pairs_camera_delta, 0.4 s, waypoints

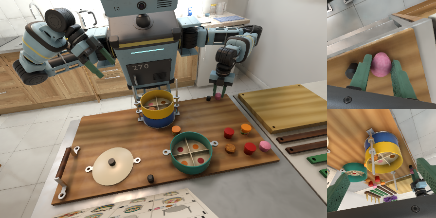R -234 -169 632, 58 66 48, 14 -66 74, 110. L 295 -80 827, 7 75 66, 90 23 -37, 32. Base. Camera 1410, -7 -75 -66

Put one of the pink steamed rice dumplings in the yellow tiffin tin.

L: position x=-8 y=-30 z=-28 rotation rx=-0.1 ry=-0.4 rz=-0.3 grip=-1
